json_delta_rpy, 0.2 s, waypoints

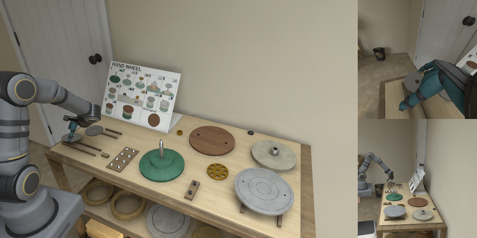R 421 125 75, -34 47 -82, 81 59 0, 59, tips 13 -10 103, 13 88 104, 5 36 62. Base. Camera -245 -555 701, 81 21 -55, 26 -97 2

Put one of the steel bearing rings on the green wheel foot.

{"arm": {"position": {"x": -0.3, "y": -0.5, "z": 14.7}, "rotation": {"roll": 0.0, "pitch": 0.1, "yaw": 0.1}, "thumb": {"thumb_x": 0.0, "thumb_y": -0.3, "thumb_z": 0.4}, "index": {"index_x": -0.1, "index_y": 0.8, "index_z": 0.2}, "middle": {"middle_x": 0.0, "middle_y": 0.0, "middle_z": 0.1}}}
